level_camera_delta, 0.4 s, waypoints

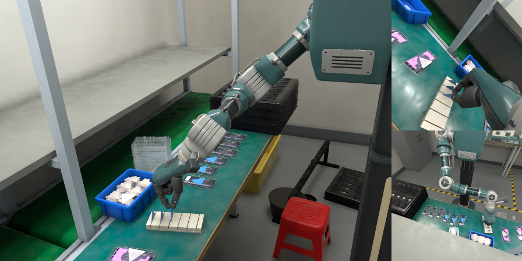R -97 536 717, 1 100 0, -99 1 17, 0, tips 15 41 124, 16 53 126, 6 43 69, -10 40 61, -21 40 55. Base. Camera 598, -2 42 91, 100 6 0

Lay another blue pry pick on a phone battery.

R529482575497505491501t501506498i501493497m500500497r500501498l500501498 B500500500
